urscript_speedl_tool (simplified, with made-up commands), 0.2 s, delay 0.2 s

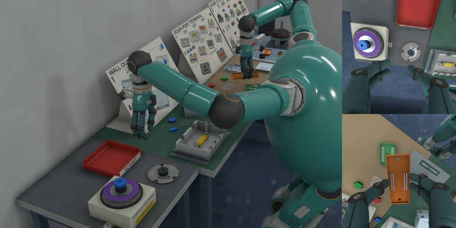R 294 851 1824, 0 100 0, 13 0 -99, 41, tips 0 -30 145, 12 29 147, -12 29 147. L -118 733 1175, 0 100 0, 42 0 91, 36, tips 0 27 146, 12 -26 147, -12 -26 147. Base. Camera 955, -3 50 87, 100 5 0

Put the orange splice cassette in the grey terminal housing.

right: speedl(in_tool([-0.185, 0.198, 0.001, -0.02, -0.01, -0.53]), a=5)
right: rq_move(201)
right: set_thumb([0.000, 0.000, 0.000])
right: set_index([0.000, 0.000, 0.000])
right: set_middle([0.000, 0.000, 0.000])
left: speedl(in_tool([0.000, 0.000, 0.000, 0.00, 0.00, 0.00]), a=5)
left: rq_move(182)
left: set_thumb([0.000, 0.000, 0.000])
left: set_index([0.000, 0.000, 0.000])
left: set_middle([0.000, 0.000, 0.000])
set_base([0.000, 0.000, 0.00])
